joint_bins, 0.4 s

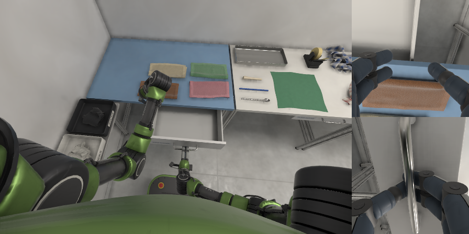R joints -71 -17 79 -46 -57 96, 355 -25 712, 98 0 -18, 18 0 98, 0, tips 0 -3 142, 12 0 144, -12 0 143. L joints -14 11 103 -44 -112 -91, 530 183 908, 10 0 -99, 0 100 0, 43, tips 0 31 146, 12 -30 147, -12 -30 147. Torso joints 647. Base. Head 6 63. Camera 96 6 1633, 45 5 -89, 10 -99 0

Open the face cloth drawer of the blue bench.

126 127 129 130 126 128 1 128 128 128 128 128 128 128 128 128 128 128 128 128 128 128 88 128 128 128 128 128 128 128 128 128 128 128 128 128 128 128
